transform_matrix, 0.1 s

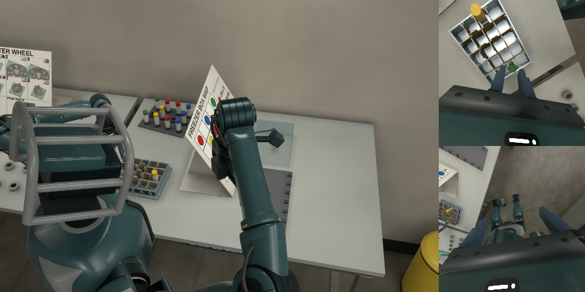R 328 -129 447, 0 0 -100, 0 -100 0, 110. L 196 462 106, 1 -26 -97, -100 -7 0, 27. Base. Camera 37 -637 1122, 33 66 -68, 88 -47 -2
right matrix: 1.000 0.000 0.000 0.328 0.000 -1.000 0.000 -0.129 0.000 0.000 -1.000 0.447; gripper: 0.110
left matrix: 0.064 -0.998 0.015 0.196 -0.964 -0.066 -0.258 0.462 0.259 0.003 -0.966 0.106; gripper: 0.027
base: 0.000 0.000 0.000

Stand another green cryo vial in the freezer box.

right matrix: 1.000 0.000 0.000 0.328 0.000 -1.000 0.000 -0.128 0.000 0.000 -1.000 0.447
left matrix: 0.115 -0.993 0.024 0.218 -0.968 -0.117 -0.223 0.490 0.224 0.002 -0.975 0.115; gripper: 0.030
